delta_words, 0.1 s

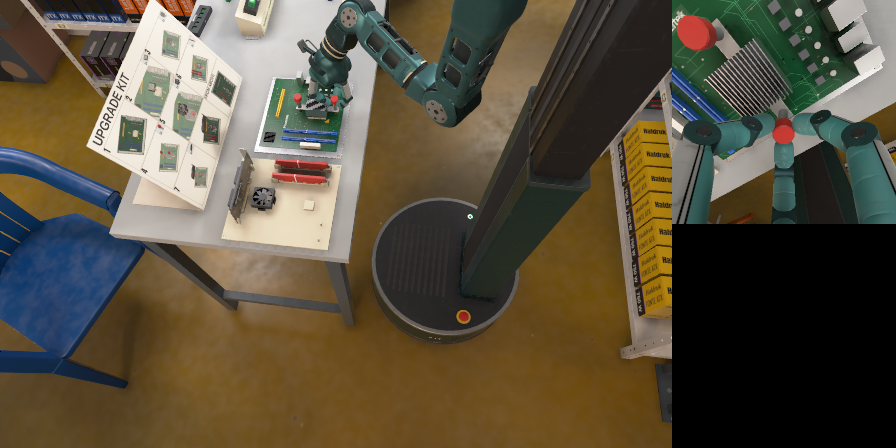R -81 904 758, 1 100 1, 96 -1 27, 18, tips 0 -18 151, 15 9 151, -14 8 151. Base. Camera 968, -8 91 41, 100 9 0

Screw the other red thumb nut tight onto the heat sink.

R left 1 tipnear 1 ccw 27 open 1t500499501i501500500m501500501 B500500500
